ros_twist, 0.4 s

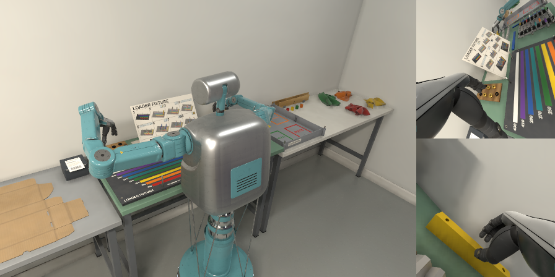R 679 -448 65, 34 5 -94, 93 16 34, 25, tips 15 26 125, 24 66 126, 6 67 125. L 400 418 228, 0 0 -100, -71 71 0, 96, tips 15 12 123, 21 -106 124, 4 -106 125. Base. Camera -861 757 970, 69 -51 -50, -57 -82 5

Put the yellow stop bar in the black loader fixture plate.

right_twist: {linear: {x: 0.014, y: 0.004, z: -0.036}, angular: {x: 0.02, y: 0.00, z: 0.00}}
right_gripper: {position: 0.025}
right_thumb: {thumb_x: 0.000, thumb_y: 0.000, thumb_z: 0.000}
right_index: {index_x: 0.000, index_y: 0.000, index_z: 0.000}
right_middle: {middle_x: 0.000, middle_y: 0.000, middle_z: 0.000}
left_twist: {linear: {x: 0.000, y: 0.000, z: 0.000}, angular: {x: 0.00, y: 0.00, z: 0.00}}
left_gripper: {position: 0.096}
left_thumb: {thumb_x: 0.000, thumb_y: 0.000, thumb_z: 0.000}
left_index: {index_x: 0.000, index_y: 0.000, index_z: 0.000}
left_middle: {middle_x: 0.000, middle_y: 0.000, middle_z: 0.000}
cmd_vel: {linear: {x: 0.000, y: 0.000}, angular: {z: 0.000}}
